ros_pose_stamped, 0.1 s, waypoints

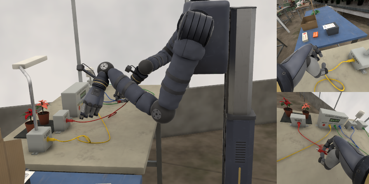R 424 -164 94, 18 29 -94, 85 -53 0, 0, tips 19 35 106, 19 56 108, 6 45 62, -10 43 56, -22 42 51. L 517 152 134, 43 5 -90, 13 -99 0, 13, tips 17 -28 106, 17 -67 108, 7 -44 74, -10 -40 66, -21 -40 59. Base. Camera 95 1329 571, 15 -95 -27, -99 -15 -4
right_pose: {position: {x: 0.4242, y: -0.1642, z: 0.0942}, orientation: {x: -0.861, y: -0.479, z: -0.149, w: 0.083}}
right_gripper: {position: 0.0000}
right_thumb: {thumb_x: 0.0192, thumb_y: 0.0353, thumb_z: 0.1058}
right_index: {index_x: 0.0186, index_y: 0.0557, index_z: 0.1080}
right_middle: {middle_x: 0.0065, middle_y: 0.0447, middle_z: 0.0624}
right_ring: {ring_x: -0.0099, ring_y: 0.0432, ring_z: 0.0561}
right_little: {little_x: -0.0218, little_y: 0.0417, little_z: 0.0509}
left_pose: {position: {x: 0.5166, y: 0.1518, z: 0.1340}, orientation: {x: -0.973, y: -0.066, z: -0.220, w: 0.013}}
left_gripper: {position: 0.0126}
left_thumb: {thumb_x: 0.0170, thumb_y: -0.0276, thumb_z: 0.1062}
left_index: {index_x: 0.0173, index_y: -0.0668, index_z: 0.1079}
left_middle: {middle_x: 0.0066, middle_y: -0.0437, middle_z: 0.0744}
left_ring: {ring_x: -0.0095, ring_y: -0.0399, ring_z: 0.0661}
left_little: {little_x: -0.0210, little_y: -0.0395, little_z: 0.0592}
base: {forward: 0.0000, left: 0.0000, turn_left: 0.000}

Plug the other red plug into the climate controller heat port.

right_pose: {position: {x: 0.4280, y: -0.1726, z: 0.0999}, orientation: {x: -0.908, y: -0.385, z: -0.153, w: 0.065}}
right_thumb: {thumb_x: 0.0221, thumb_y: 0.0584, thumb_z: 0.0903}
right_index: {index_x: 0.0238, index_y: 0.0341, index_z: 0.0923}
right_middle: {middle_x: 0.0065, middle_y: 0.0448, middle_z: 0.0629}
right_ring: {ring_x: -0.0101, ring_y: 0.0426, ring_z: 0.0556}
right_little: {little_x: -0.0213, little_y: 0.0410, little_z: 0.0510}
left_pose: {position: {x: 0.5169, y: 0.1515, z: 0.1343}, orientation: {x: -0.973, y: -0.066, z: -0.220, w: 0.013}}
left_gripper: {position: 0.0124}
left_thumb: {thumb_x: 0.0170, thumb_y: -0.0278, thumb_z: 0.1060}
left_index: {index_x: 0.0172, index_y: -0.0674, index_z: 0.1078}
left_middle: {middle_x: 0.0066, middle_y: -0.0437, middle_z: 0.0741}
left_little: {little_x: -0.0217, little_y: -0.0395, little_z: 0.0587}
